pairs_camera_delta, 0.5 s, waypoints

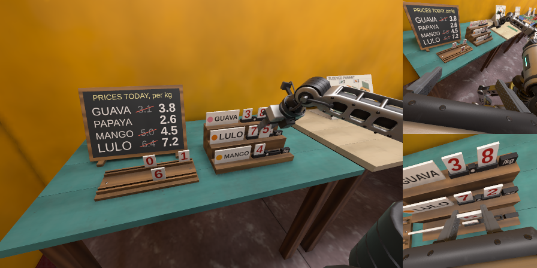R 248 -30 574, -16 37 91, 97 -11 22, 43. L -409 72 3, 55 8 83, 79 27 -55, 110. Head -33 29. Camera 420, 0 -87 -49

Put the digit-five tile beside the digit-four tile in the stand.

R: position x=+62 y=+45 z=+33 rotation rx=-0.2 ry=+0.2 rz=-0.2 grip=-10 | L: position x=+0 y=+0 z=+0
